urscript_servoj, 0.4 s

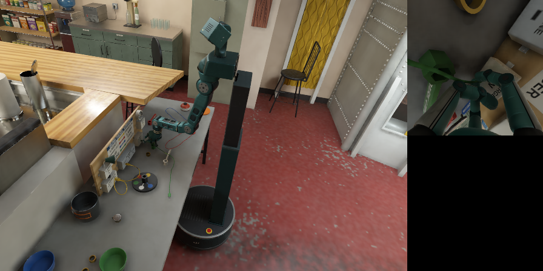R joints 13 9 77 1 -83 -14, 525 -76 37, 68 1 -73, 73 1 68, 15, tips 0 29 105, 7 4 146, -8 5 146. Torso joints 754. Base. Camera -126 1289 1269, 12 -78 -61, -97 -21 8
servoj([0.2256, 0.1607, 1.3418, 0.0124, -1.4538, -0.2451])
rq_move(230)
set_thumb([0.000, 0.029, 0.105])
set_index([0.007, 0.004, 0.146])
set_middle([-0.008, 0.005, 0.146])
set_torso([0.754])
set_base([0.000, 0.000, 0.0000])

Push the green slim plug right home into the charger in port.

servoj([0.2255, 0.1613, 1.3393, 0.0125, -1.4510, -0.2450])
rq_move(202)
set_index([0.020, 0.011, 0.145])
set_middle([-0.021, 0.012, 0.145])
